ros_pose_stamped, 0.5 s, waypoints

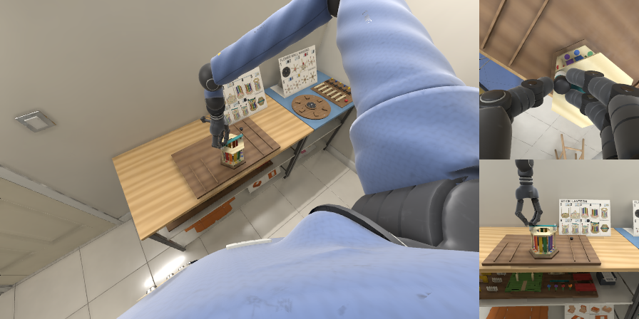R 695 -131 211, 0 0 -100, 75 -66 0, 15, tips 0 -18 177, 15 18 178, -15 19 178. Base. Head -20 55. Camera 126 -30 887, 53 -19 -82, -34 -94 0
pose: {position: {x: 0.6953, y: -0.1306, z: 0.2108}, orientation: {x: -0.912, y: -0.410, z: -0.002, w: 0.000}}
gripper: {position: 0.0147}
thumb: {thumb_x: 0.0000, thumb_y: -0.0185, thumb_z: 0.1769}
index: {index_x: 0.0152, index_y: 0.0180, index_z: 0.1781}
middle: {middle_x: -0.0152, middle_y: 0.0193, middle_z: 0.1783}
base: {forward: 0.0000, left: 0.0000, turn_left: 0.000}
head: {pan: -0.346, tilt: 0.962}

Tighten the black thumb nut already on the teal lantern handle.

pose: {position: {x: 0.6969, y: -0.1302, z: 0.2106}, orientation: {x: -0.994, y: -0.108, z: -0.001, w: 0.001}}
gripper: {position: 0.0001}
thumb: {thumb_x: 0.0000, thumb_y: -0.0095, thumb_z: 0.1739}
index: {index_x: 0.0152, index_y: 0.0123, index_z: 0.1762}
middle: {middle_x: -0.0152, middle_y: 0.0133, middle_z: 0.1763}
head: {pan: -0.344, tilt: 0.961}
